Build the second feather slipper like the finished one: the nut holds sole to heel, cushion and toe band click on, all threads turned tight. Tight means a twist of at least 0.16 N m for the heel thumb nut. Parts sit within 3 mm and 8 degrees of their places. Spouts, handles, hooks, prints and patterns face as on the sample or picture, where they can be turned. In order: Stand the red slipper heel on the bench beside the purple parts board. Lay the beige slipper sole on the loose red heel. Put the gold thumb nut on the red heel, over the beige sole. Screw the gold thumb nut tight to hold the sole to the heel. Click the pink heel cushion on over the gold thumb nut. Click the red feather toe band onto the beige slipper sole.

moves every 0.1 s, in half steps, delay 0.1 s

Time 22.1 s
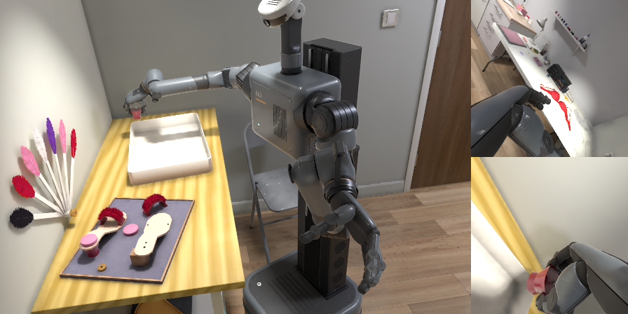C530 R372675670485588545402491483037t517518623i526571625m506573625r486543557e492634648 L537624364435520427425470558096t517513622i529394623m506393625r482393621e562684458

hold
L500500500
hold
hold
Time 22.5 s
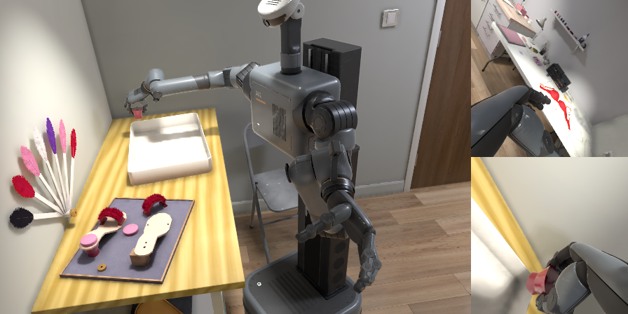C530 R373675672485588544402491484037t517518623i526571625m506573625r486543557e493634649 L535624365435520427425470559096t517513622i529394623m506393625r482393621e561684458

hold
hold
Re499484504
Re501464508
R500500497e500448510
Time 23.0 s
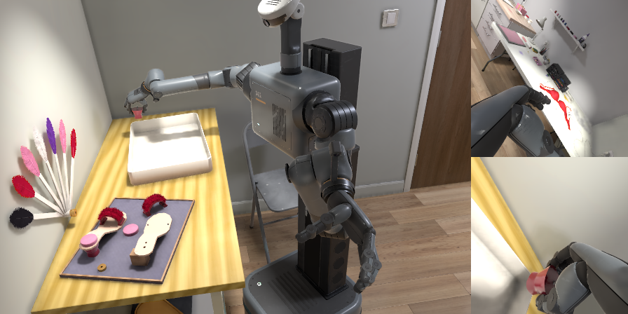C530 R373675672485588544402491484037t517518623i526571625m506573625r486543557e493633649 L535624364435520427425470559096t517513622i529394623m506393625r482393621e561684457

Re498442509
R500500493e496456505
R504500478496498502500e505480504
R507498460492498504500
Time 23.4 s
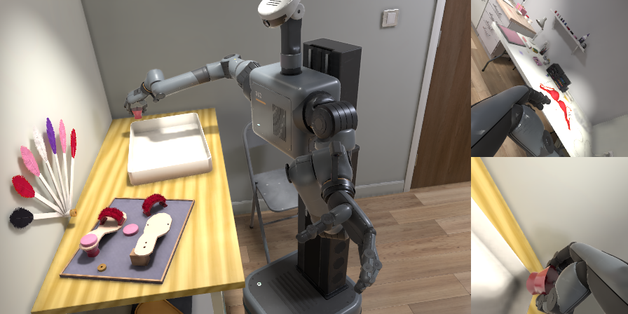C530 R373675671485588545402491484037t517518623i526571625m506572625r486543557e493622651 L535624364435520427425470559096t517513622i529394623m506393625r482393621e561684457

R514496438489500504500
R516492419486500505500
R519494409484498508500 L498500499
R519494402483498510500
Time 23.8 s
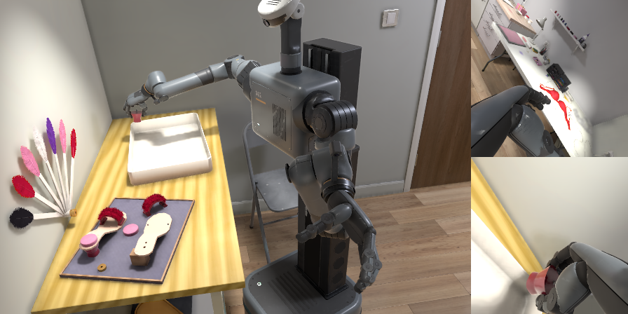C530 R375675658481591537402486484037t517518623i526571625m506572625r486543557e497624651 L535624364435520427425470559096t517513622i529394623m506393625r482393621e561684458

R520496400482500507500e517528498 L500500500
R518496400482498507500e512524497
R518496400482498507500e509530494
R519498399482498507500e506534492
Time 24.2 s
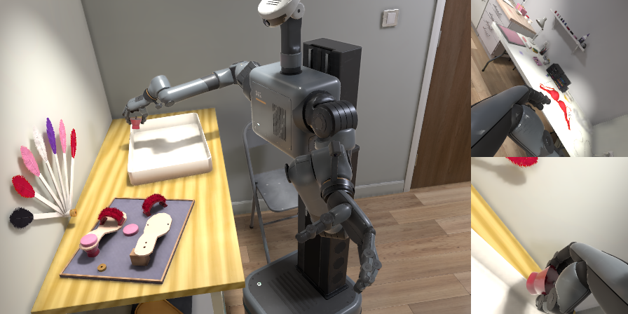C530 R379674635475593525403478486037t517518623i526571625m506572625r486543557e501631651 L535624364435520427425470559096t517513622i529394623m506393625r482393621e561684457

R520498397485498506500e502532491
R520498400486498505500e496530489
R522498401488500503500e490526490
R523498397490498503500 L503500500
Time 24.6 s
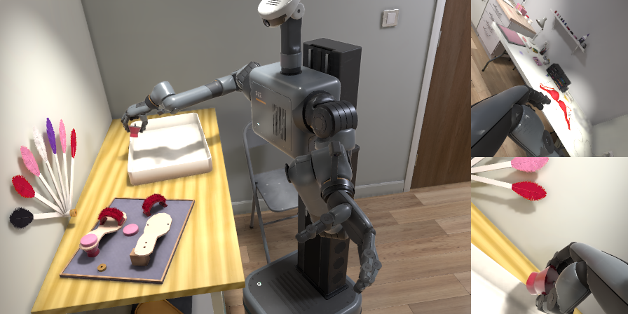C530 R383673612470594514405472488037t517518623i526571625m506572625r486543557e502639649 L535624364435520427425470559096t517513622i529394623m506393625r482393621e561684457

R523498397492498501500
R524498398493498500500 L500500500
R526500399494498498500
R526500399e450510483
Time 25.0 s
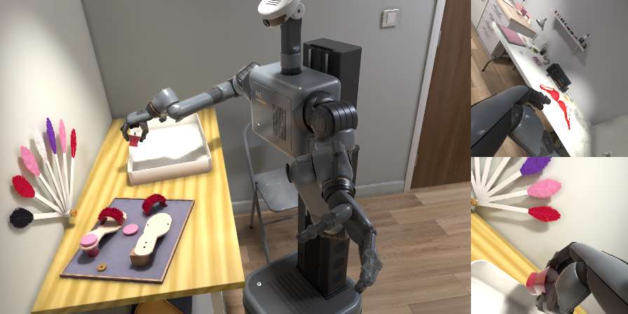C530 R388673589469595508405470489037t517518623i526571625m506572625r486543557e496644646 L535624364435520427425470559096t517513622i529394623m506393625r482393621e561684457

R526500399498498496500e441506478
R526500399499498494500e435508471
R529500399499498494500e431514462
R529500399
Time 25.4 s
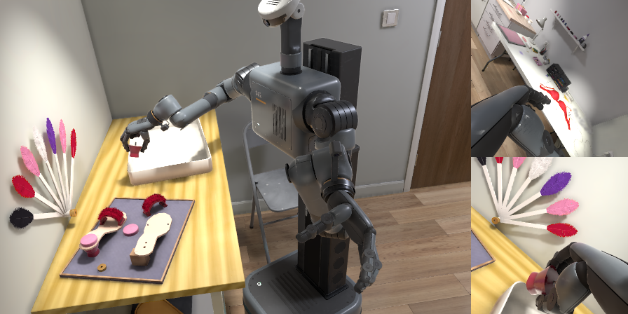C530 R394673567471595507405472488037t517518623i526571625m506572625r486543557e484646641 L535624364435520427425470559096t517513622i529394623m506393625r482393621e561684458

R526500399501498496500
R526500399499498494500
R529500399499498494500
R529502399499498494500
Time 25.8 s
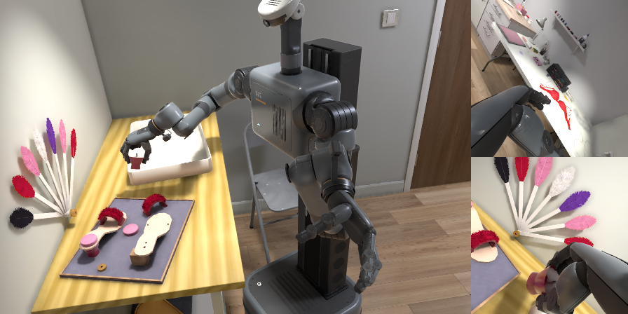C530 R400673544474596507404475487037t517518623i526571625m506572625r486543557e468652628 L535624364435520427425470559096t517513622i529394623m506393625r482393621e561684457

R530502400502498494500
R535502401502498494500e448512406
R542502401505500494500e452508404
R548502406508502493500t500513498e464514395
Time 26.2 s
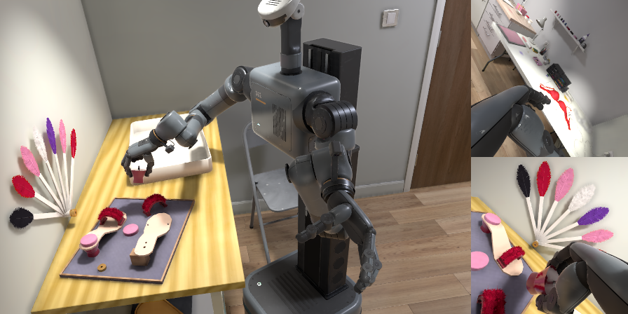C530 R408674522477597508403479486037t517518623i526571625m506572625r486543557e457658608 L535624364435520427425470559096t517513622i529394623m506393625r482393621e561684457

R553504410509502494500e478516390
R552504419509502494500e487510398
R539504445508502493500e494504428
R532500454504496495500e463454462
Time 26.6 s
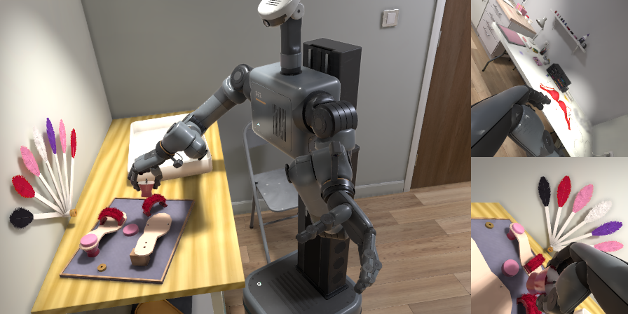C530 R419674502481597516402483486037t517518623i526571625m506573625r486543557e451661585 L535624364435520427425470559096t517513622i529394623m506393625r482393621e561684457

R527502468502498497500e420376487
R518504486505504496500e433384489
R516504489505504496500e474444475
R521502478505502496500e487466468 L500500500
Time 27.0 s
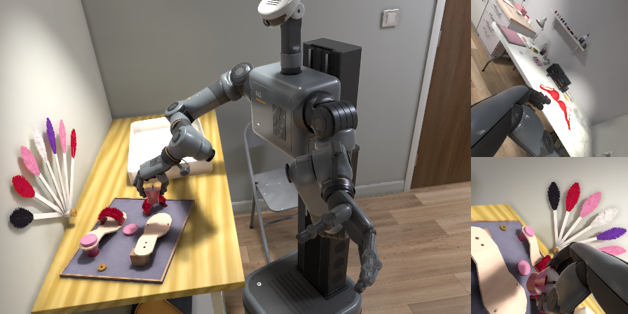C530 R424675496483596520402486486037t516518623i526571625m506573625r486543557e439644579 L535624364435520427425470559096t517513622i529394623m506393625r482393621e561684458

R536502462508502496500e479434442
R559506442515504494500e480400404
R576510430519504492500e499396376 L501500498
R581510426522506491500e522414371
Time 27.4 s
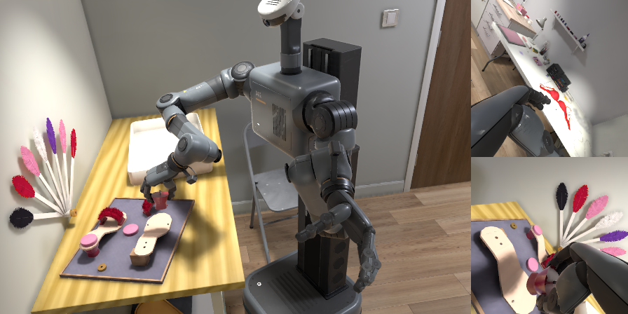C530 R433676488486595528401489488037t516518623i526571625m506573625r486543557e436630565 L535624365435520427425470559096t517513622i529394623m506393625r482393621e561684458

R583512430520506493500e543442374
R581516433518506493500e558452381
R573524440515504494500e565458394
R564534448509502494500e562482419 L499500502
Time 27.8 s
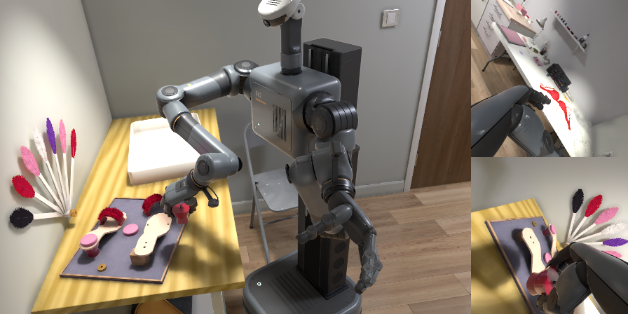C530 R450679473492590543400495492037t516518623i526571625m506573625r486543557e444615536 L535624364435520427425470558096t517513622i529394623m506393625r482393621e561684457

R557544455e555512437
R553552460501500498500
R541552469t502513498
R526548479
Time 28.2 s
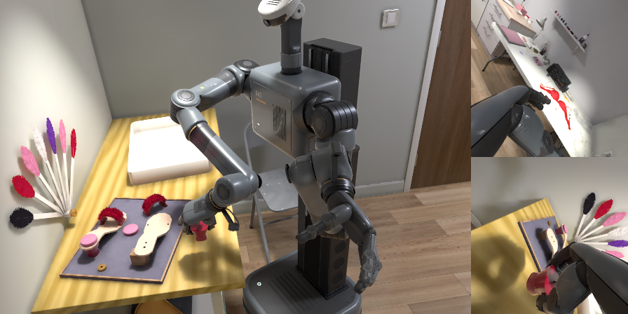C530 R463688462494588547400497493037t516518623i526571625m506573625r486543557e458616521 L535624364435520427425470559096t517513622i529394623m506393625r482393621e561684458

R512544491
R504538498 L500498500
R500526500
R500510500
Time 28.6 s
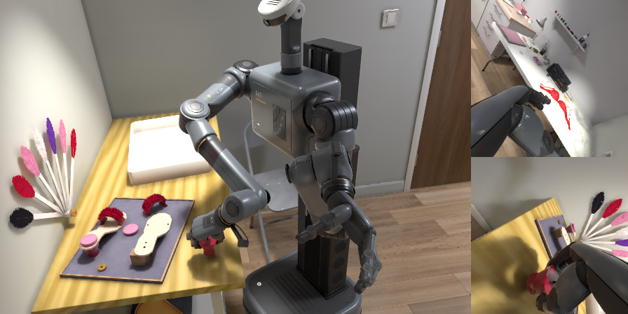C530 R467698459494588547400498493037t517518623i526571625m506573625r486543557e463622518 L535624364435520427425470559096t517513622i529394623m506393625r482393621e561684458

L502500501
hold
hold
hold
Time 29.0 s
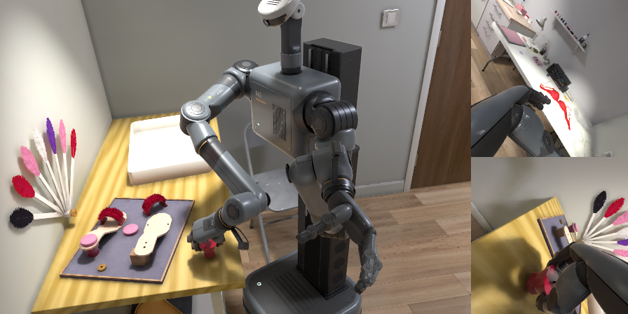C530 R467699459494588547400497493037t517518623i526571625m506573625r486543557e463623518 L535624364435520427425470559096t517513622i529394623m506393625r482393621e561684458

R499500502
R500504500
R500508500
R500510500
R502510501
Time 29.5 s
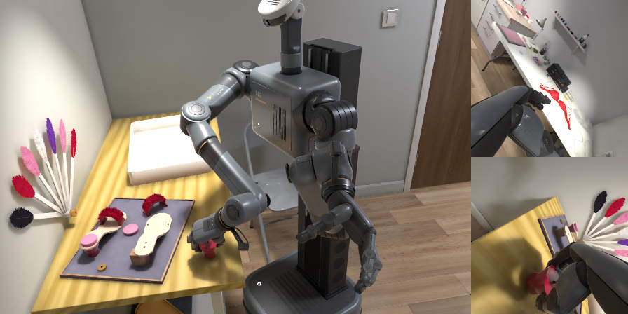C530 R467700459494588547400497493037t517518623i526571625m506573625r486543557e464623518 L535624364435520427425470559096t517513622i529394623m506393625r482393621e561684458

R499498502
R499498502
hold
hold
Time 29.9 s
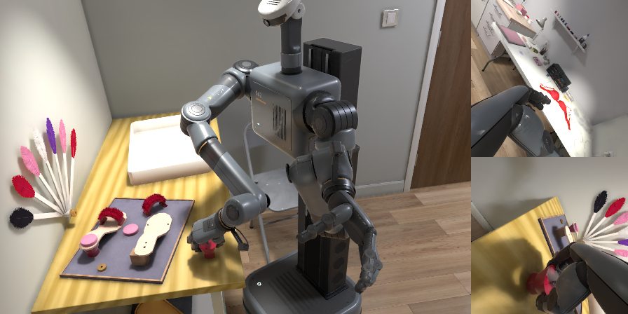C530 R467701459494588547400497493037t517518623i526571625m506572625r486543557e464624518 L535624364435520427425470559096t517513622i529394623m506393625r482393621e561684458

hold
hold
R500500503500502500500t501510499i500495499m500495499 L491506506499508494500
Rt500503500i500498500m500498500 L482514511498516486500
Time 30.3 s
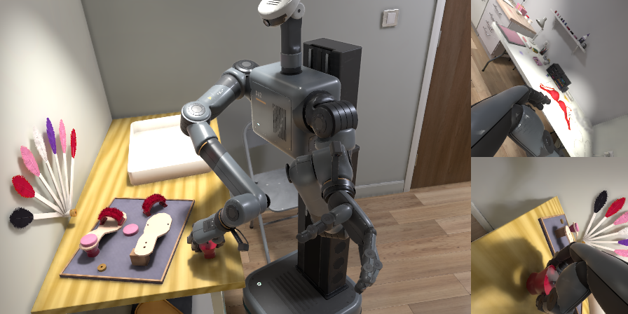C530 R467701459494588547400497493037t517518623i526571625m506572625r486543557e464624518 L535624365434520427425470559096t517513622i529394623m506393625r482393621e561684458

Rt500499500i500501500m500501500 L475518516497522480500
R500500500t500499500m500501500 L471522518498526479500
R500500500499502502500t500499500i500502500m500502500 L468522519500530477500
Rt500498500i500503500m500503500 L467522520498530476500
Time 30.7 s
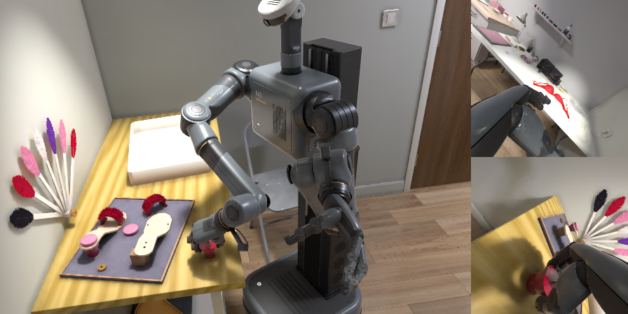C530 R467701460495588547400497494040t517516624i526572625m506574625r486543557e464624518 L529629368426529439433482572096t517513622i529394623m506393625r482393621e567685461

Rt500495500i501507500m500507500r500499502 L468522519498528476500e541496506
Rt500490500i501513500m500511500r500499505 L468522519498528476500e542494501
R500500500500502500500t500485500i502516500m500515500r500499505 L467522520498530476500e536494499
R500496500t500489500i501513500r500499505 L467522520497528478500e531494496
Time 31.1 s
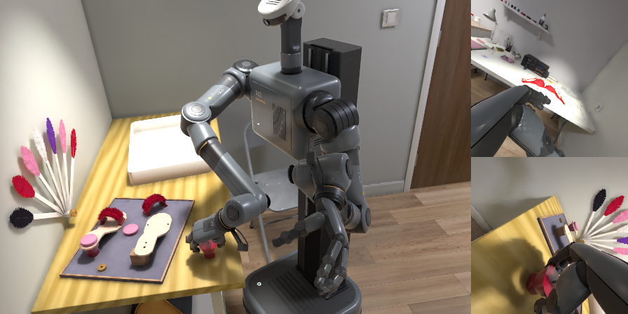C530 R467701460494588547400497494056t517510624i527582625m506582625r487542560e464624518 L521634373421543456449494586096t517513622i529394623m506393625r482393621e575684462

R500482500t500494500r500499505 L467522517498528479500e529492492
R497464500t500499500r500499504 L467524517500528477500
R494450501496500499500r500499503e481460508 L467522520498528476500
R486444505490500500500e471452515 L467522520498528476500
